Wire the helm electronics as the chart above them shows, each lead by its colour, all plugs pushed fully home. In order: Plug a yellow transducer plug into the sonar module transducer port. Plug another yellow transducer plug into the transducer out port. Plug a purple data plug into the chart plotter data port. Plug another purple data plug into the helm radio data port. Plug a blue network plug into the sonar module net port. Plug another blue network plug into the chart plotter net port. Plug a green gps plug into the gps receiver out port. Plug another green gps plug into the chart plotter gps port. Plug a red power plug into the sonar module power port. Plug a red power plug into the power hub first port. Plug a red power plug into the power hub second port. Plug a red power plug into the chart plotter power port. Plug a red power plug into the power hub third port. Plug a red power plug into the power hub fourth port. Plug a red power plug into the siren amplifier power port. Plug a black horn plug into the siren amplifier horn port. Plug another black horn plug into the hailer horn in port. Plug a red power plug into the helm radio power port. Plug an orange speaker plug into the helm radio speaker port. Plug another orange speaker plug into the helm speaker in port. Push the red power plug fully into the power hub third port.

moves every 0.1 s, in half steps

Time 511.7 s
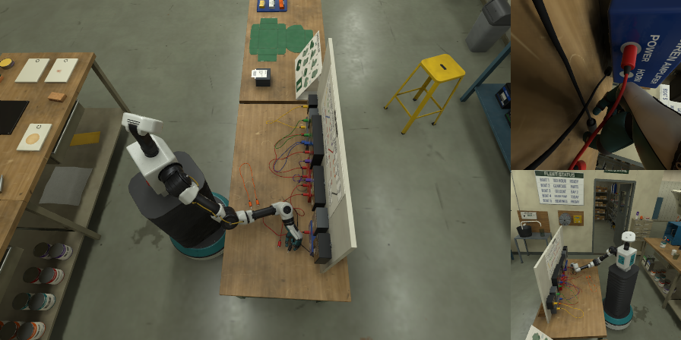C562 R532887332466564431589499455019t515523625i515571625m506543574r490540566l479540559e448848363

hold
hold
Rt500505500i500495500
Rt500505500i500495500
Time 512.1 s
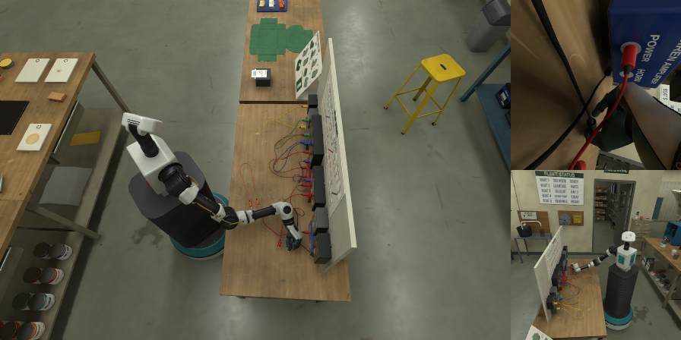C562 R532887331466564431589499455010t515529625i516566625m506543574r490540566l479540559e448848363

Ri500495500
Rt500505500i500495500
Rt500501500
Rt501514495i502486495m500500499r500500499l500500499
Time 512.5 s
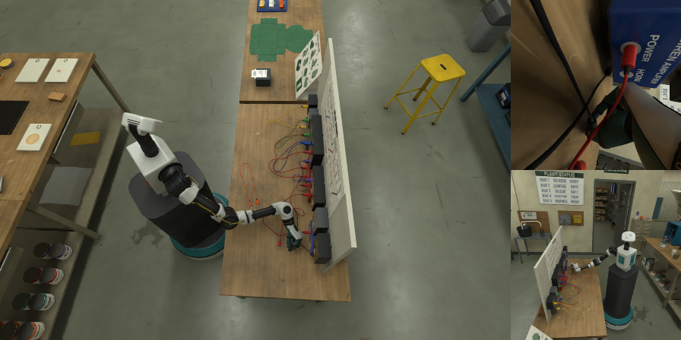C562 R532887331466564431589499455005t515533625i515562626m506543574r490540566l479540559e448848363

Rt503528488i505472488m500500497r500500497l500500498
Rt504538482i507464481l501500497
Rm500500497r500500497
Rm500500497r500500497l501501498
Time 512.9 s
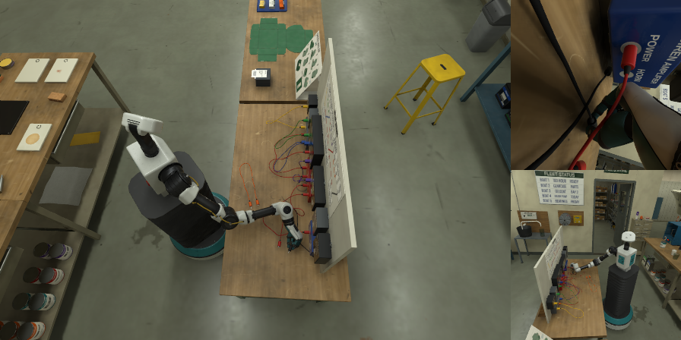C562 R532887331466564431589499455002t515534624i516559625m506543571r490540563l479540557e448848363

Rt505536482m500500497l500500498
Rm500500497r500500497l500500498
hold
Rt506536482m500500497r500501497l500501498
R497492500
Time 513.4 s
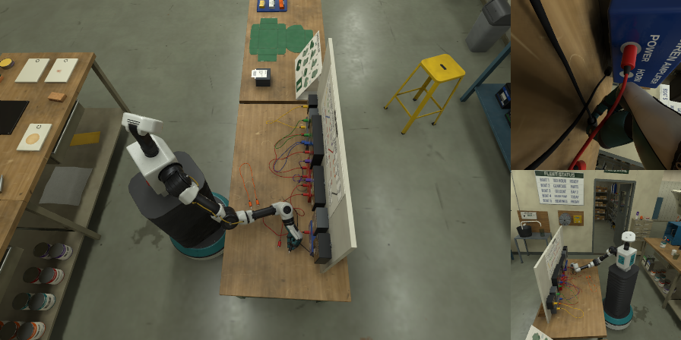C562 R532887331466564431589499455001t514535624i516560626m506544567r490540559l479540554e448848363

R497480500
R496462498m500501498r500501498l500501498
R487444490494500499500
R474428477486500498500
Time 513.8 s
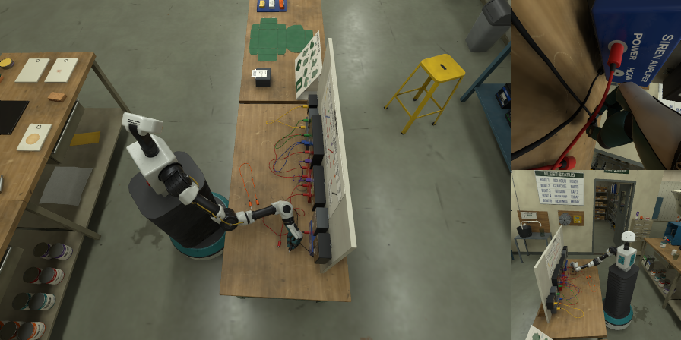C562 R532881331466564431589499455002t514535624i516560626m506544564r490541557l478542551e447847360

R455416457475500497500m500501498r499502499
R444408443468500498500
R442400434463502502500
R448396432463506504500
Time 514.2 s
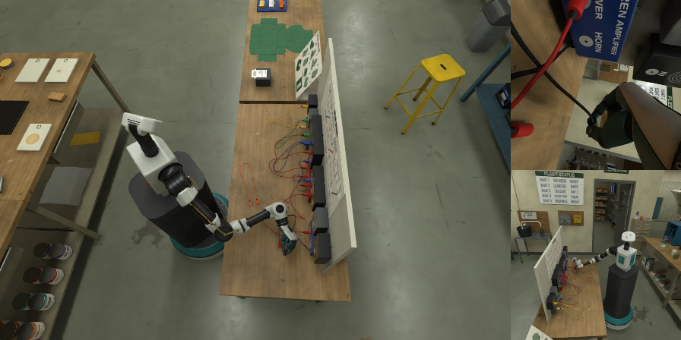C562 R522864320467549419589489457002t514535624i516560626m506545562r490543556l478542551e441842343

R459390430466514509500
R473386432470518514500
R490382433478522518500
R503378436488524520500
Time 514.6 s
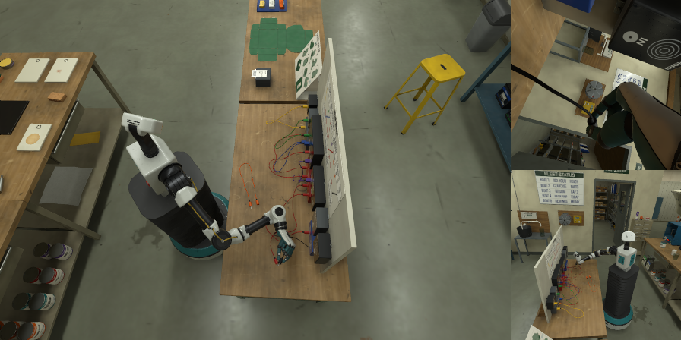C562 R516841306455529415586487450002t514535624i516560626m506545562r490543556l478542551e443828330

R512376442500524526500
R516376449510520528500
R513386462517512527500
R509392473519504523500
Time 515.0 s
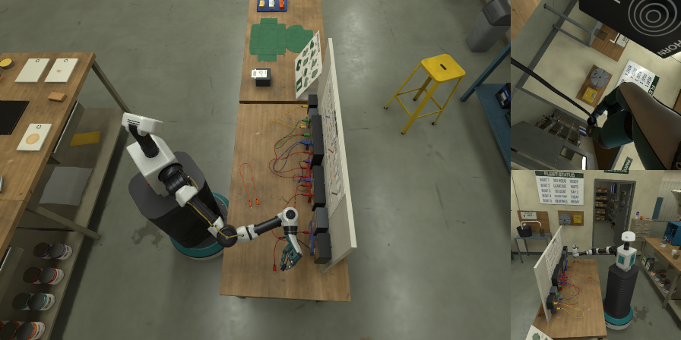C562 R519818296439523424579505439002t514535624i516560626m506545562r490543556l478542551e453818333

R507398479520500522500
R503398485523494520500
R501398489525488518500
R497394490524482514500
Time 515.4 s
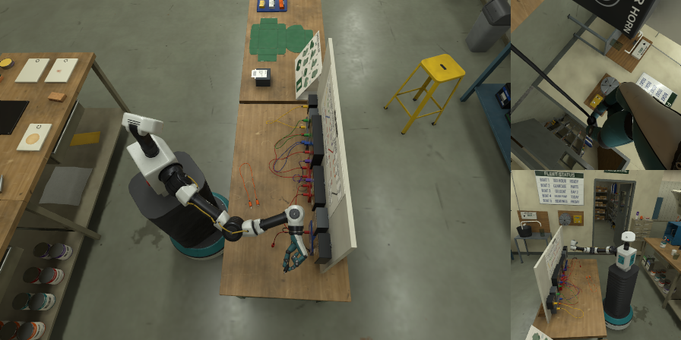C562 R520798293438527426578526444002t515535624i516560626m506545562r490543556l478542551e461810339

R492394491523476512500
R490392490523470510500
R488390489522464505500
R486388488521458501500
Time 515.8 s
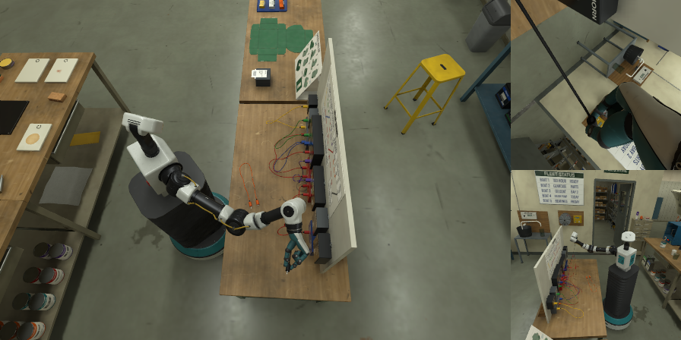C562 R520781291448534422584539462002t516535624i516560626m506545562r490543556l478542551e467800344

R483386488520452497500
R479384486517446492500t501535482i507464480
R476384486513442487500
R476390486509440482500
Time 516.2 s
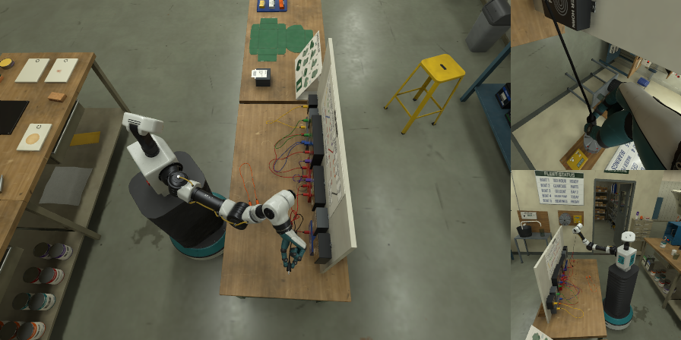C562 R519757288482547414593538502002t518536624i515561626m506545562r490543556l478542551e470788347

R481394492508436478500
R482400494504436473500t499534483i508463480
R481400492501436469500
R480406491497438467500
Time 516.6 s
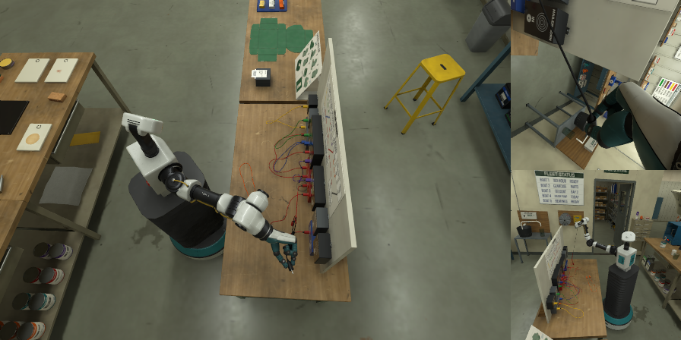C562 R517738286528550418587521543002t517536624i515561626m506545562r490543556l478542551e470772349

R481410489495440465500
R482416491494442464500
R484422490493444462500
R488438494495456468500
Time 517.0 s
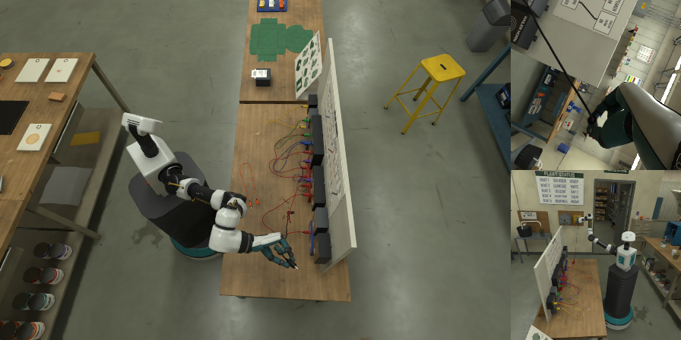C562 R516721285569535437566505575002t514536624i515561626m506545562r490543556l478542551e464757348

R490456498497468477500
R496476501497484487500
hold
hold
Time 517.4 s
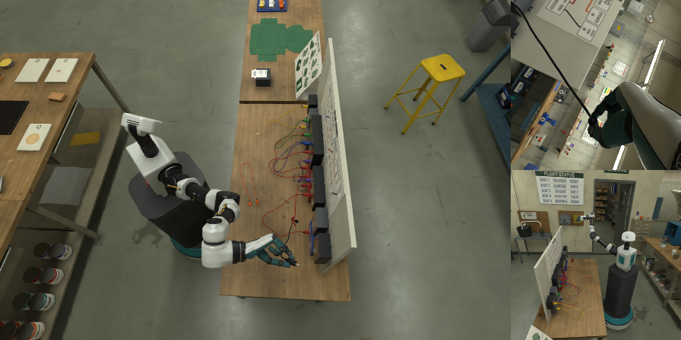C562 R515715284581526447555499584001t512536624i515561626m506545562r490543556l478542551e460751346

hold
hold
hold
hold
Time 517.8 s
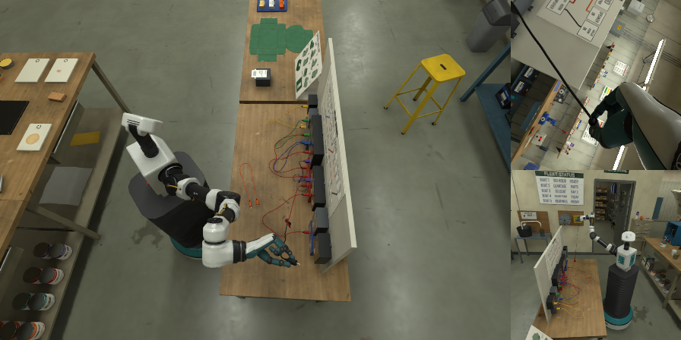C562 R515715284581525447555499583001t509537623i516560626m506545562r490543556l478542551e461751346

R497498505t509534484
hold
hold
Rt511534484
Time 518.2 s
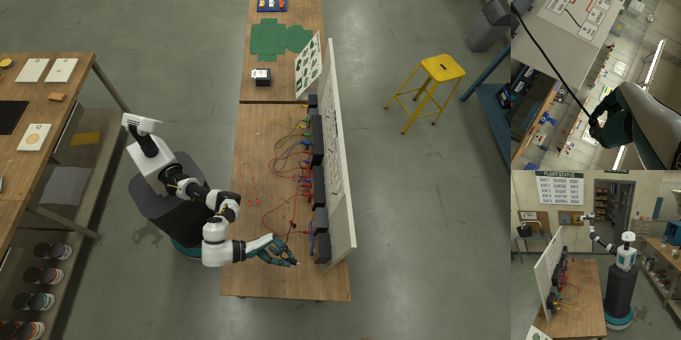C562 R515715285581525447555499583001t509536624i516560626m506545562r490543556l478542551e461752346

hold
hold
hold
hold
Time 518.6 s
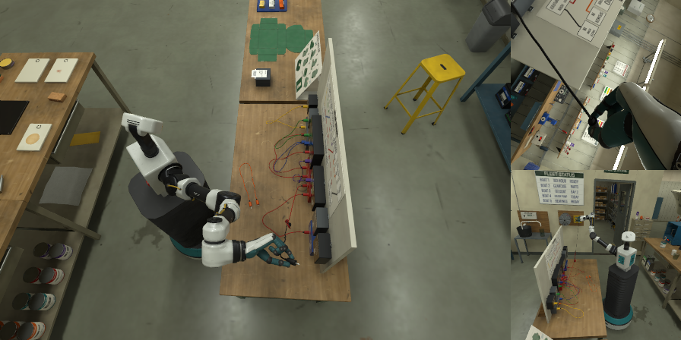C562 R515715285581526447555499583002t511536624i516560626m506545562r490543556l478542551e461752346

hold
hold
hold
hold
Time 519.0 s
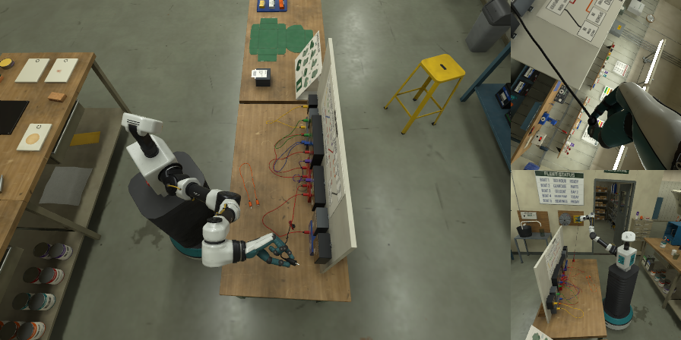C562 R515715285581526447555499583002t512536624i516560626m506545562r490543556l478542551e461752346

Rt509535483
hold
hold
hold
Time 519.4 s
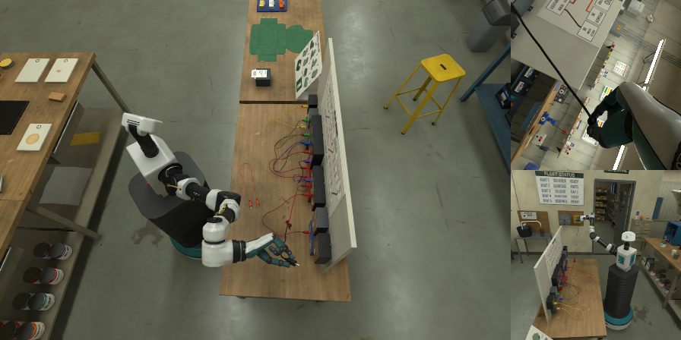C562 R515715285581526447555499583002t514535624i516560626m506545562r490543556l478542551e461752346

hold
hold
hold
hold
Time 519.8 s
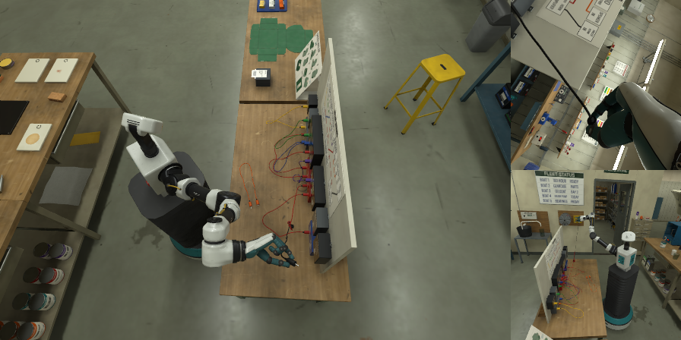C562 R515715285581526447555499583002t515535624i515560626m506545562r490543556l478542551e461752346

hold
hold
hold
hold
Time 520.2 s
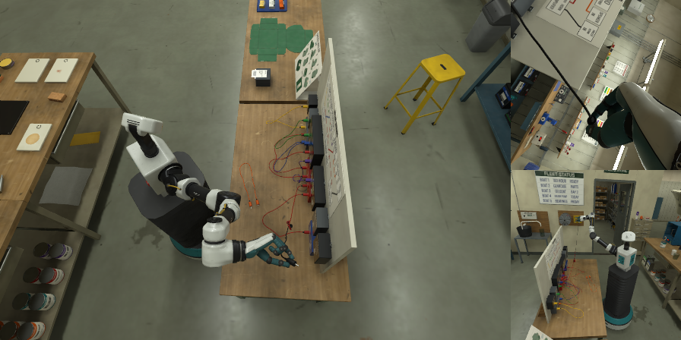C562 R515715285581526447555499583002t515535624i515560626m506545562r490543556l478542551e461752346

hold
hold
hold
hold
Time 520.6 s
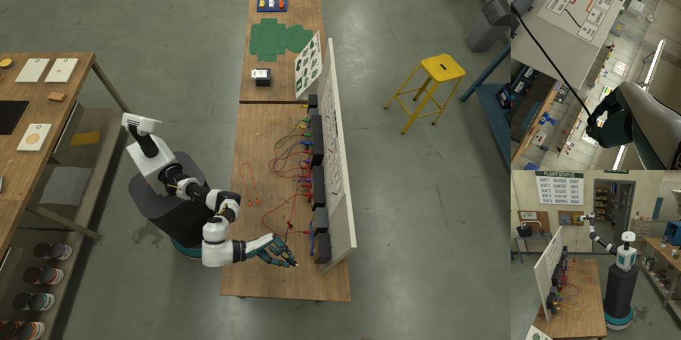C562 R515715285581526447555499583002t515535624i515560626m506545562r490543556l478542551e461752346

hold
hold
hold
Rt505536483
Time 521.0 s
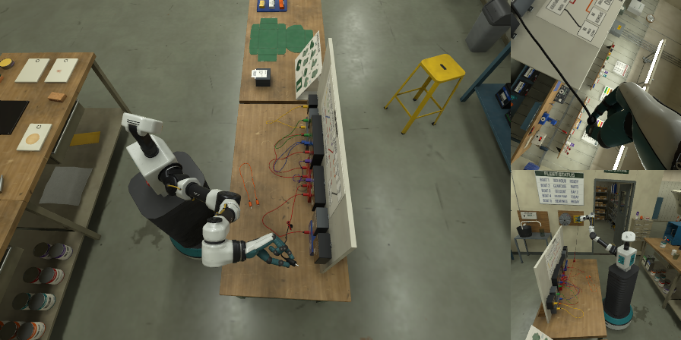C562 R515715285581526447555499583002t515535624i515560626m506545562r490543556l478542551e461752346

hold
hold
hold
R488480504501502494500
R478462505501504489500
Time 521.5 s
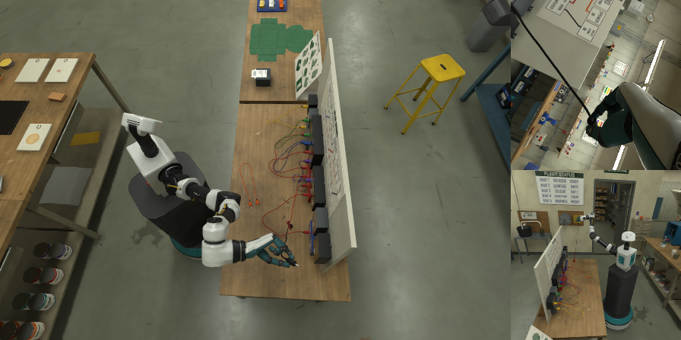C562 R515714285581525446556499583002t515535625i515560626m506545562r490543556l478542551e461752346

R470444504501506482500t504535482i508463479
R467438503499508480500
R465436505501508479500
R465436505501508479500
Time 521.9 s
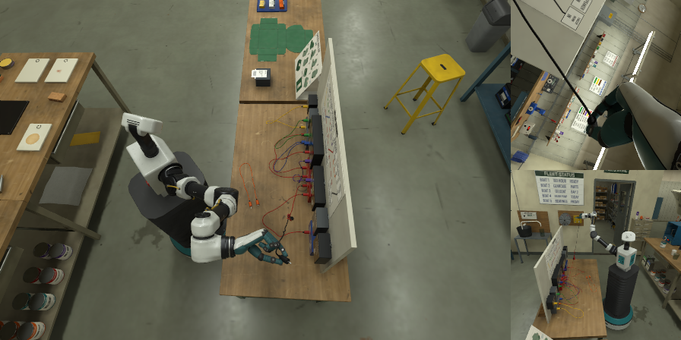C562 R509702285581515443559491580002t514536624i515560626m506545562r490543556l478542551e459747349

R467436503501510479500
R467436503501510479500
R465438505501508479500
R465438505500508477500
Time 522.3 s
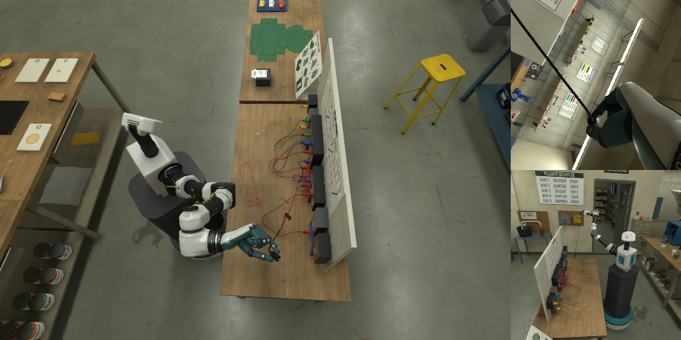C562 R502690285578504438561481577002t514536624i515560626m506545562r490543556l478542551e457741352

R465436505500510477500
R465436505501510476500
R464436506502508478500
R464438506501508479500
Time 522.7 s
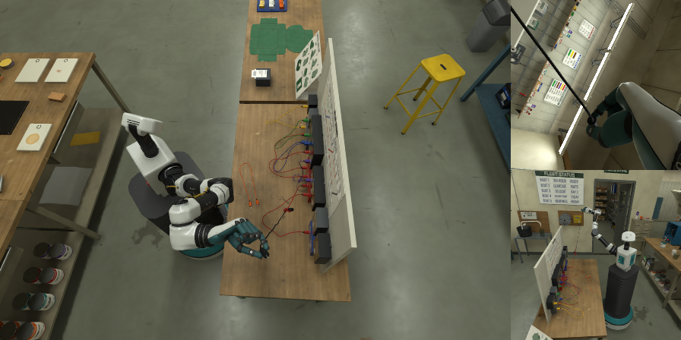C562 R495677285574492433562471573002t514536624i515560626m506545562r490543556l478542551e455737355

R464436506500510477500
R465436505500510477500
R465438505500510477500
R467440506501508479500
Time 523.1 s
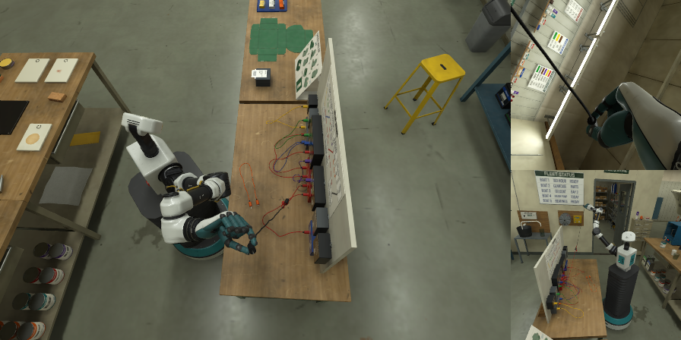C562 R488665286568481429561461569002t514536624i515560626m506545562r490543556l478542551e453732358

R471452505501506482500
R481466505500504487500
R490482503
hold
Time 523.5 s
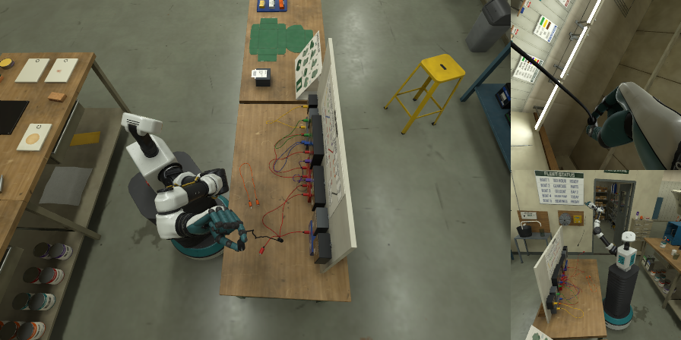C562 R484658286563476427560455566002t514535624i516560626m506545562r490543556l478542551e451729360

hold
hold
hold
hold
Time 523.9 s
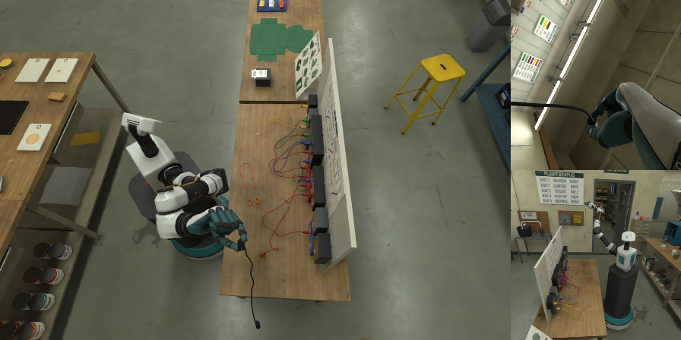C562 R484658286563476427560455566002t514535624i516560626m506545562r490543556l478542551e451729360

R499496506
hold
hold
hold
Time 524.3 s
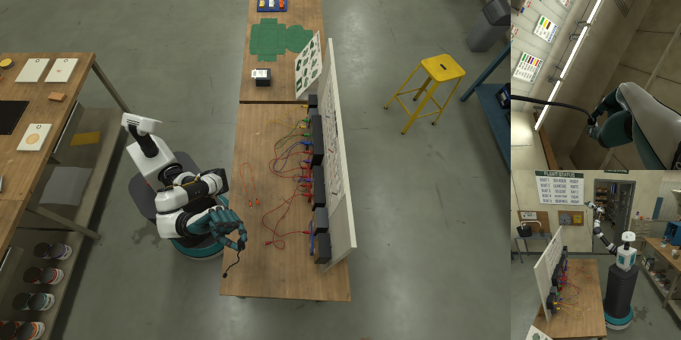C562 R484658286563476427560455566002t514535624i516560626m506545562r490543556l478542551e451729360

hold
hold
hold
hold
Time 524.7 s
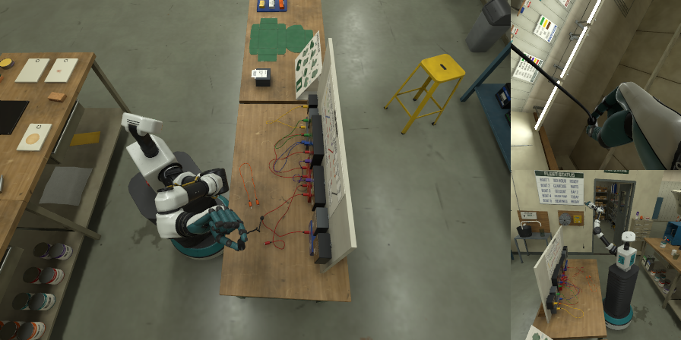C562 R484658286563476427560455566002t514535624i516560626m506545562r490543556l478542551e451729360

hold
hold
hold
hold
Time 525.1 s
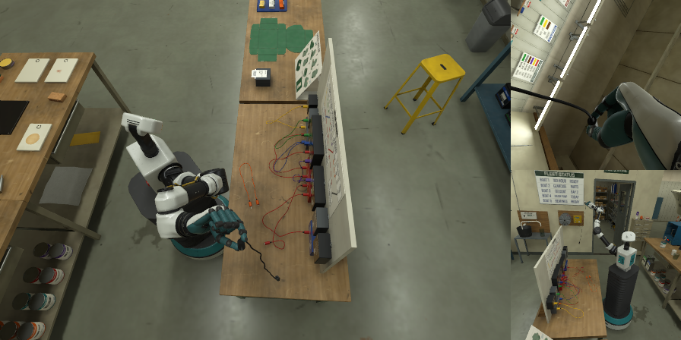C562 R484658286563476427560455566002t514535624i516560626m506545562r490543556l478542551e451729360

hold
hold
hold
hold
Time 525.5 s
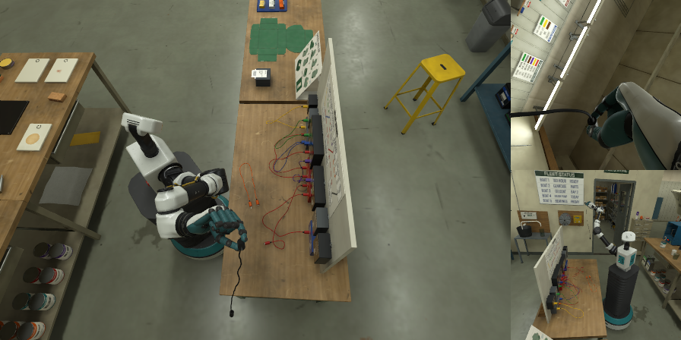C562 R484658286563476427560455566002t514535624i516560626m506545562r490543556l478542551e451729360

hold
hold
hold
hold
